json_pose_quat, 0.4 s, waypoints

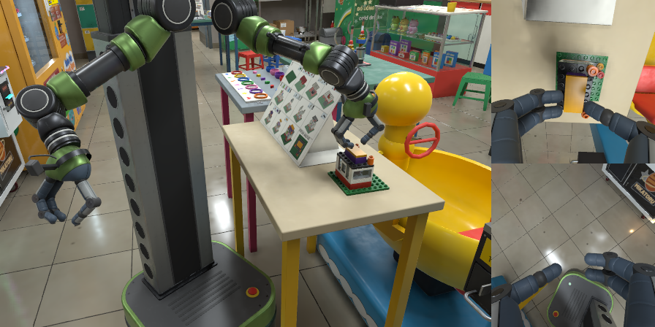R 189 -381 120, 24 -34 -91, -86 -51 -4, 30, tips 0 -24 130, 12 23 131, -12 23 131. L 386 323 116, 0 0 -100, 50 87 0, 26, tips 0 22 127, 12 -21 129, -12 -21 130. Base. Camera 861 -494 542, -67 58 -46, 67 74 -3
{"right": {"position": [0.189, -0.381, 0.120], "rotation": [0.090, 0.846, -0.487, 0.197], "gripper": 0.030, "thumb": [0.000, -0.024, 0.130], "index": [0.012, 0.023, 0.131], "middle": [-0.012, 0.023, 0.131]}, "left": {"position": [0.386, 0.323, 0.116], "rotation": [0.002, 0.258, 0.966, 0.002], "gripper": 0.026, "thumb": [0.000, 0.022, 0.127], "index": [0.012, -0.021, 0.129], "middle": [-0.012, -0.021, 0.130]}, "base": [0.000, 0.000, 0.000]}

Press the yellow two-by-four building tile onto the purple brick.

{"right": {"rotation": [0.088, 0.846, -0.489, 0.195]}, "left": {"position": [0.351, 0.314, 0.176], "rotation": [0.000, 0.254, 0.967, 0.000], "gripper": 0.059, "thumb": [0.000, 0.039, 0.137], "index": [0.012, -0.037, 0.138], "middle": [-0.012, -0.037, 0.138]}}
